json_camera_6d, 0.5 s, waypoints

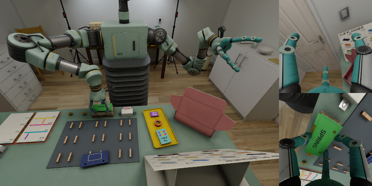R -230 95 772, -1 79 62, 7 62 -78, 64, tips 0 -50 146, 30 18 148, -30 19 148. L 440 -161 561, 29 67 -69, -95 12 -28, 142, tips 0 82 147, 71 -41 147, -71 -41 147. Base. Camera 627, 1 -77 -64
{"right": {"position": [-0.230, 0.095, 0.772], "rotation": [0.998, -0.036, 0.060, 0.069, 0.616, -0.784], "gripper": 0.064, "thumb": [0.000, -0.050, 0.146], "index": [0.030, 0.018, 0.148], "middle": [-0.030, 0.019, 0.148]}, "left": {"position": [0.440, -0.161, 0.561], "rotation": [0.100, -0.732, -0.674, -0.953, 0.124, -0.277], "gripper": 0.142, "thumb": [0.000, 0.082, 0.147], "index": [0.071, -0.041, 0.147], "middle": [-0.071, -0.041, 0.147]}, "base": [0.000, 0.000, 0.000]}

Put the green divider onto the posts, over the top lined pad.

{"right": {"position": [-0.230, 0.103, 0.777], "rotation": [0.998, -0.036, 0.059, 0.069, 0.616, -0.784], "gripper": 0.060, "thumb": [0.000, -0.051, 0.146], "index": [0.030, 0.017, 0.147], "middle": [-0.030, 0.018, 0.148]}, "left": {"position": [0.439, -0.161, 0.561], "rotation": [0.099, -0.732, -0.674, -0.953, 0.125, -0.276], "gripper": 0.142, "thumb": [0.000, 0.082, 0.147], "index": [0.071, -0.041, 0.147], "middle": [-0.071, -0.041, 0.147]}, "base": [0.000, 0.000, 0.000]}
